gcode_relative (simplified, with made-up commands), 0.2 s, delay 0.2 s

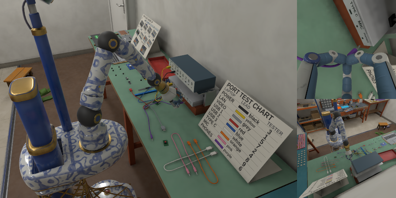R 574 105 883, 61 1 -79, 42 -86 31, 0, tips 0 -8 133, 5 4 131, -8 6 133. Base. Camera 26 -916 1722, 27 77 -57, 94 -35 -3

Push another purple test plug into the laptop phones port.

G91 G1 X4.9 Y0.0 Z-2.2 A0.0 B-0.2 C-0.1 S15.4
M100 (thumb) 0.0 0.5 -1.0
M100 (index) -0.5 0.1 0.0
M100 (middle) 0.5 -0.4 0.0
